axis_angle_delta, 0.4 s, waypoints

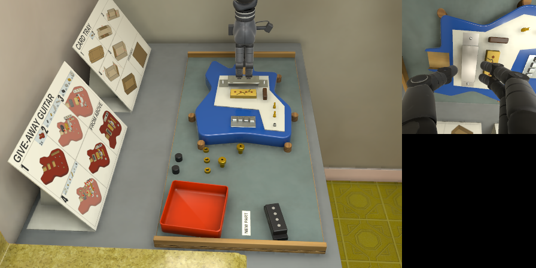R 815 -395 119, -1 0 -100, -29 96 1, 47, tips 0 -36 177, 15 34 178, -15 34 178. Base. Camera 490 762 911, 29 -68 -67, -93 -35 -5

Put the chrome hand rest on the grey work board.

position: 0.0 0.1 -4.0; rotation: -0.07 0.15 0.99 0.1; gripper: 4.8; thumb: 0.0 -0.1 0.0; index: 0.0 0.0 0.0; middle: 0.0 0.0 0.0
base: 0.0 0.0 0.0
